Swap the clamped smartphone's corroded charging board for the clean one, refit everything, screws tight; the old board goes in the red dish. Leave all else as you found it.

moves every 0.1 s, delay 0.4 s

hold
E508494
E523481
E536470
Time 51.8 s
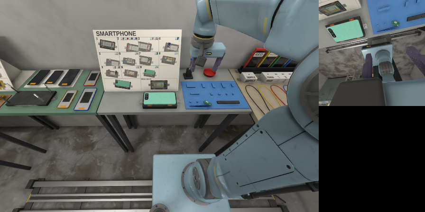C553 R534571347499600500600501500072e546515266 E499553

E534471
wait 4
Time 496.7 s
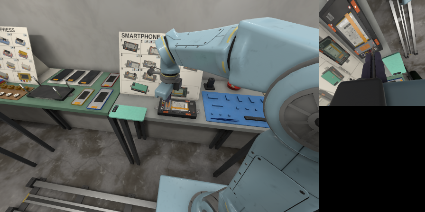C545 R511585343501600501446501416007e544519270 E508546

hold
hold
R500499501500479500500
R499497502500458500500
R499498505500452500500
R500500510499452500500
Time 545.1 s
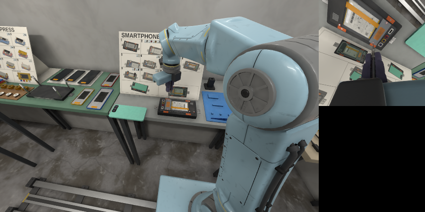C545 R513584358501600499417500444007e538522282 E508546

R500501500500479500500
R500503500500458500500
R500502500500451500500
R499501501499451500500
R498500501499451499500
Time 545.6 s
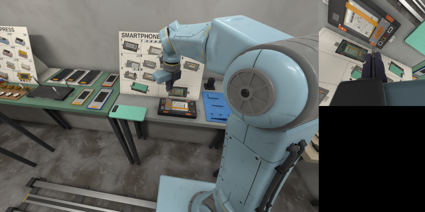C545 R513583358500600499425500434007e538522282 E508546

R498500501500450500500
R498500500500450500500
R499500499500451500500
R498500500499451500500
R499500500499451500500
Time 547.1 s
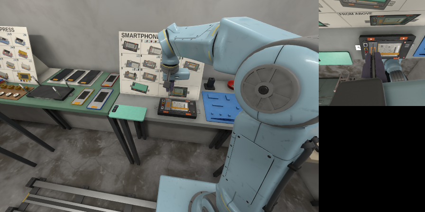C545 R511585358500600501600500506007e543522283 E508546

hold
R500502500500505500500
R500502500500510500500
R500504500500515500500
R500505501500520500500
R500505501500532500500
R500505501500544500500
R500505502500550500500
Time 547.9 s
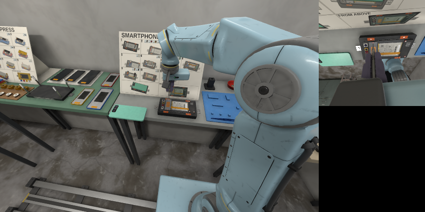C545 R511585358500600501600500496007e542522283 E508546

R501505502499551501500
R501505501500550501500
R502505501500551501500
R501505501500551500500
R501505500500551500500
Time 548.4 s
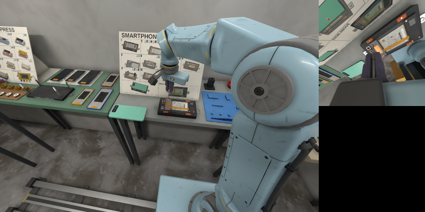C545 R511585358502600502579500438007e541522283 E508546

R501505500500550500500
R502505500500551501500
R502505500500551501500
R501505499501551500500
R500503499500541499500
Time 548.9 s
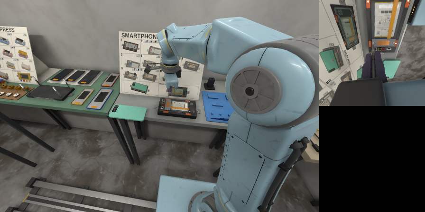C545 R512585359502600500496500400007e539522283 E508546

R500498500500522500500
R501495500
hold
hold
hold
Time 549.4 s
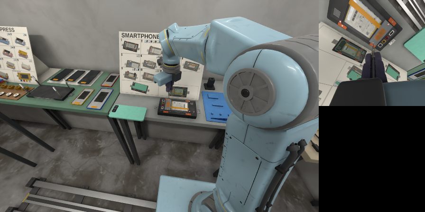C545 R513585358501600499420501440007e538522282 E508546

R499501500500478500500
R499503501500457500500
R499502502499450500500
R498501501499449500500
R498500500500449500500
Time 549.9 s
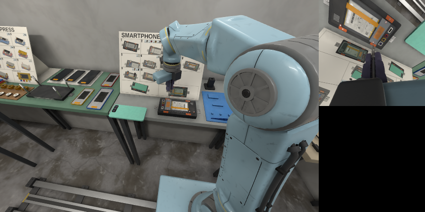C545 R513583358501600499419500441007e539522282 E508546

R499500500500449500500
R499500501499450500500
R498500500499449500500
R498500499500449500500
R499500499500449500500
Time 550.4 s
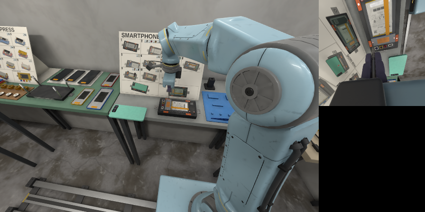C545 R512584359501600500493500400007e540522283 E508546

R499500499500449500500
R499500498500450500500
R500500498500460500500
R500502500500484500500
R500504501500505500500
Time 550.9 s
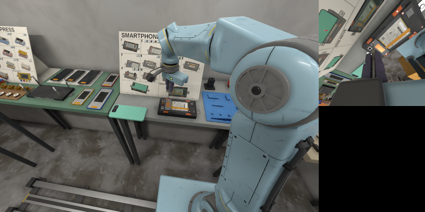C545 R512584358500600501578500438007e541522283 E508546

R500505500500514500500
R500505500500522500500
R500505501500536500500
R501505502499547500500
R501505502499550500500
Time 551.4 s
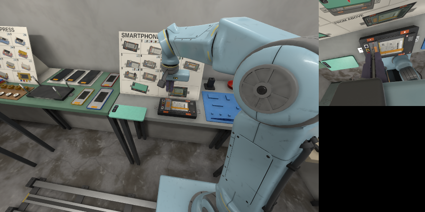C545 R511585358500600501598500482007e542522283 E508546

R501505501500550500500
R501505501500550500500
R501505500500550500500
R501505500500550500500
R501505499501551500500
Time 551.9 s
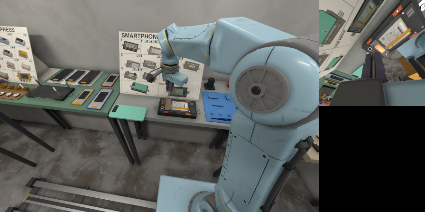C545 R512585359501600501557500418007e540522283 E508546

R502505500500551501500
R502505499500550501500
R501505499500551500500
R501503499500543500500
R500499499500523500500
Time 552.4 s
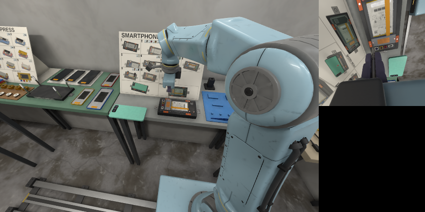C545 R512585359502600500467501406007e539522283 E508546

R500496499500508500500
R500495500
R500498500500500500500
R500500500
hold
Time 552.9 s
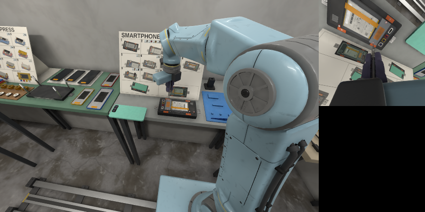C545 R513584358500600499416500446007e538522282 E508546

R500500500500492500500
R499499500500472500500
R499498499500455500500
R498499496499449500500
R497500492499447500500
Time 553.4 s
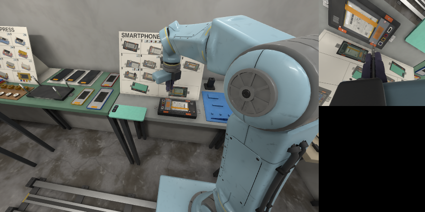C545 R513583358501600499415500447007e538522282 E508546

R496500488499446500500
R496499484500447500500
R496500482500447500500
R496500481499446500500
R496500482499446500500
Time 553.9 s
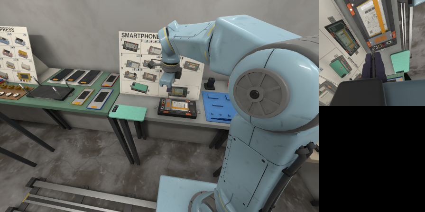C545 R512583356501600500478500403007e540522281 E508546

R497500484499448500500
R497500487499449500500
R497500490499449500500
R499501493500459500500
R500501497500479500500
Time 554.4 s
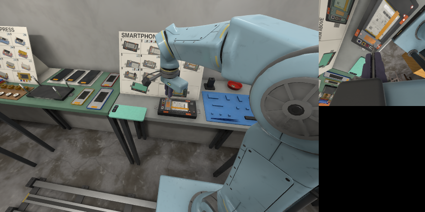C545 R510583347500600500571500430007e543520273 E508546

hold
hold
R500501499500480500500
R500503499500459500500
R500503499500451500500
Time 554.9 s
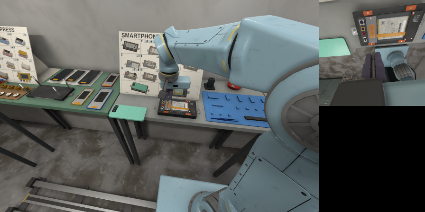C545 R509583342500600500600500499007e544519270 E508546

R501501499500451500500
R501500499500451500500
R501500498500451500500
R501500498500452500500
R503499499500452501500
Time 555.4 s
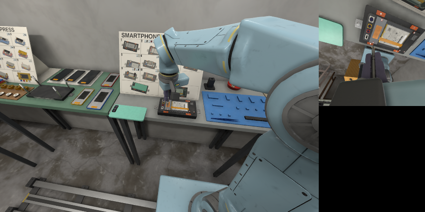C545 R509584342500600500588500547007e544519270 E508546

R502500501499453501500
R501501500500468500500
R500503500500488500500
R500503500500498500500
R500502501
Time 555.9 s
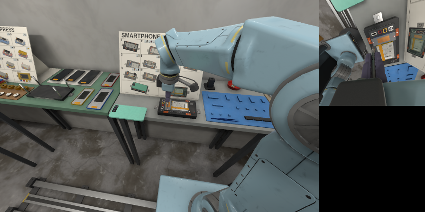C545 R510584341499600500507500600007e545519269 E508546

hold
hold
hold
R500500500
R500498500
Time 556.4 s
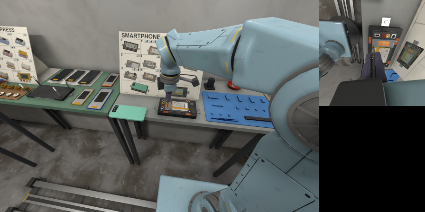C545 R510585341499600500487500599007e545519269 E508546

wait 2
R500502501500504500500
R500503500500510500500
R500504500500514500500
R499505500500519500500
R499505500500531500500
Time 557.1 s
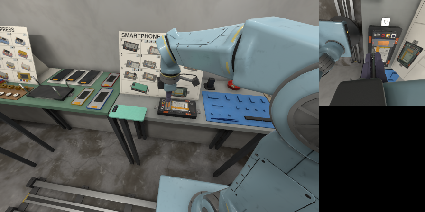C545 R510584341499600500488500599007e545519269 E508546

R499505500500542500500
R498505500500548500500
R499505501499549500500
R499505502499549500500
R499505502499548500500
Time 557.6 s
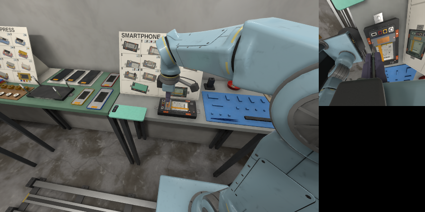C545 R510585341499600501530499595007e545519269 E508546

R499505501500549500500
R499505501500549500500
R500505502499549500500
R500505502499549500500
R500505501500549500500
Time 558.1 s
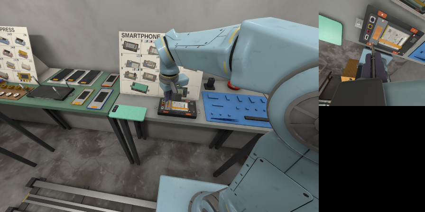C545 R509585342500600501594500534007e545519269 E508546

R500505501500549500500
R501505501500550501500
R501505501500550501500
R502505501500551501500
R501505500500551500500
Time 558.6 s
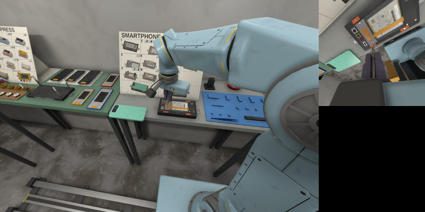C545 R509585343501600501579500438007e544519270 E508546

R501503500500541500500
R500498500500521500500
R500495500
hold
hold
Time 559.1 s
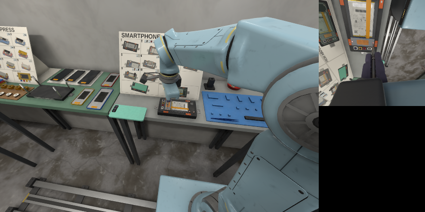C545 R510585343502600501507501400007e544519270 E508546

hold
R500498501499490500500
R501497501499479500500
R506498503500475500500
R511500505500476500500
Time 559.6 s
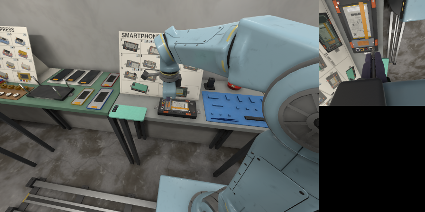C545 R510583343501600501496501400007e544519270 E508546

R517501508499476500500
R521500510499476500500
R524500511500476500500
R527500512500475500500
R528500513500475500500
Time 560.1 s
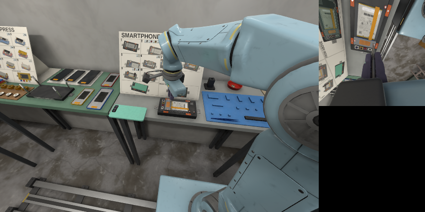C545 R513583344501600500534500406007e544519270 E508546

R526500512500475500500
R523500510500476500500
R520500509500476500500
R515500507500475500500e498500503
R509501504500477500500
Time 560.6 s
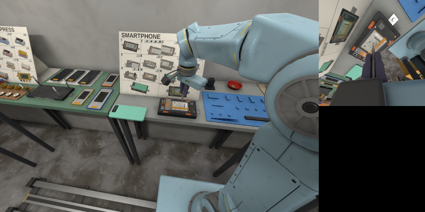C545 R529583351500600500576500435007e547519273 E508546

R504501502500486500500
hold
hold
hold
R499501499500479500500
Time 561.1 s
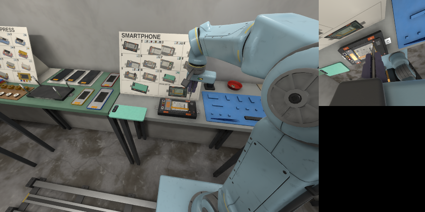C545 R536583355500600501595500469007e547520274 E508546

R499502498500458500500
R500502498500451500500
R500501498500452500500
R501500499500452500500
R500499499500451500500
R501500499500451500500
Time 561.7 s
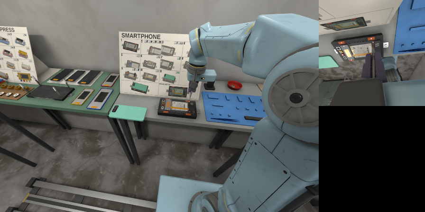C545 R536583354500600501600500502007e547520274 E508546

R501500499500451500500
R501500499500451500500
R502499499500451500500
R502500499500451500500
R502500500500450500500
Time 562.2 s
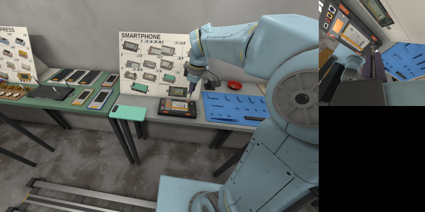C545 R536584354499600500551500586007e548520274 E508546

R501500501499450500500
R501501501499457500500
R501504501500476501500
R500504500500492501500
hold
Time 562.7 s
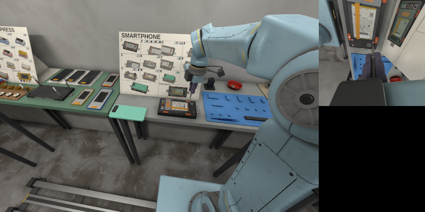C545 R537584353499600500461500592007e549520274 E508546

R500502500
hold
hold
R501500500
R501498500
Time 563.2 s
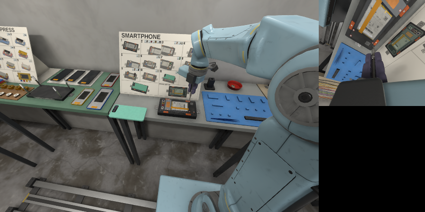C545 R537584354499600500434499575007e549520274 E508546

hold
R499499500500501499500
R499501500500505499500
R500503500500510500500
R500504500500514500500
R499504499500519500500
R499505499500531500500
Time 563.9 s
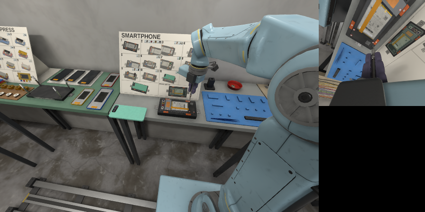C545 R537584354500600499437500578007e549520274 E508546

R499505499500542500500
R498505499500547500500
R498505500500549500500
R498505501499548500500
R498505501499548500500
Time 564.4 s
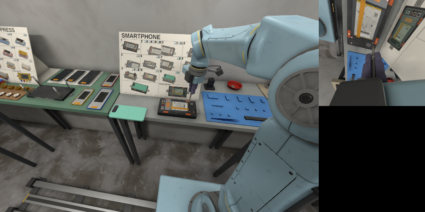C545 R537585354499600500473499596007e549520274 E508546

R498505501500548500500
R498505501500548500500
R499505501500548500500
R499505502500549500500
R499505502500549500500
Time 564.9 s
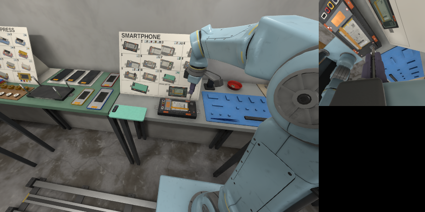C545 R536585354499600501560500580007e548520274 E508546

R499505502500549500500
R500505502500548501500
R501505502500548501500
R501505502500550500500
R501505501500550500500
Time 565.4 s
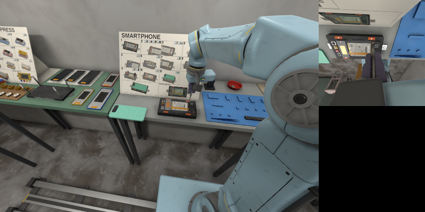C545 R536585354501600502600499492007e547520274 E508546

R501505501500551500500
R501505501500550500500
R502505501499550501500
R502505500500551501500
R502505500500551500500
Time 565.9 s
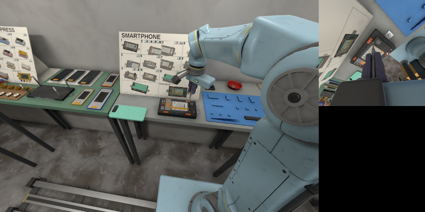C545 R536585355501600502561501421007e547520275 E508546

R502505500500551500500
R502505499500550500500
R502505499500551500500
R501505499500551500500
R501503498500550500500
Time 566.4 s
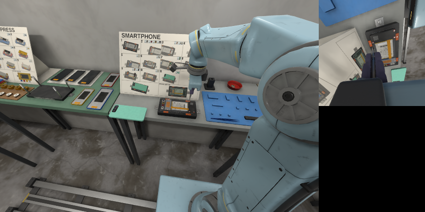C545 R537585355501600500461500408007e546520276 E508546

R500502498500547499500
R499501498500530500500
R497500499
R496500499500502500500
R498500500
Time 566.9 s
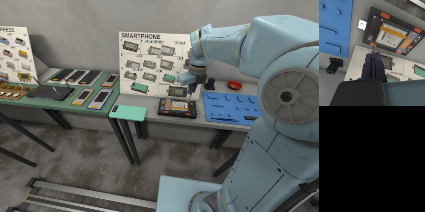C545 R537584355500600500405500468007e546520275 E508546

hold
hold
R502498501500480500500
R504497502500460500500
R502498502499452500500
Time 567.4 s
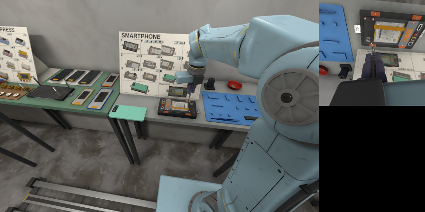C545 R536584354500600499401500486007e545520275 E508546

R500500502499452500500
R499500502499451500500
R499500501499451500500
R499500501499452500500
R498500500500451500500
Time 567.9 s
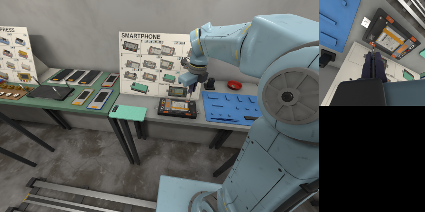C545 R537584355501600499425500434007e546520275 E508546

R498500499500451500500
R498500499499451500500
R499500500499451500500
R499500499500451500500
R499500498500451500500
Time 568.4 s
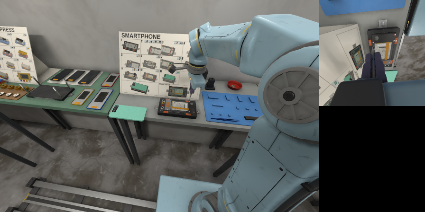C545 R536584355501600501518500402007e547520275 E508546

R499500499499451500500
R499500499499451500500
R499500498500450500500
R500500498500451500500
R500500499500451500500
